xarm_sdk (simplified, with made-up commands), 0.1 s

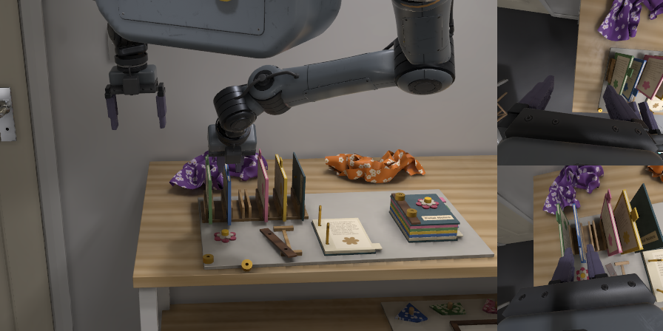R 350 187 158, 51 35 -79, 56 -83 0, 26. L 318 396 227, 7 -2 -100, 46 -89 5, 94. Base. Camera -886 -515 731, 82 43 -38, 47 -88 1
right.set_servo_cartesian([350.3, 187.1, 157.9, 180.0, -38.1, 34.4])
right.set_gripper_position(235)
left.set_servo_cartesian([318.1, 396.5, 226.7, 177.1, -2.9, 27.6])
left.set_gripper_position(850)
base.move(0.0, 0.0, 0.0)

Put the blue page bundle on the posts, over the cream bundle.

right.set_servo_cartesian([350.8, 187.6, 136.3, 179.9, -38.1, 34.4])
left.set_servo_cartesian([318.1, 396.6, 226.7, 177.1, -2.9, 27.6])
base.move(0.0, 0.2, 0.0)
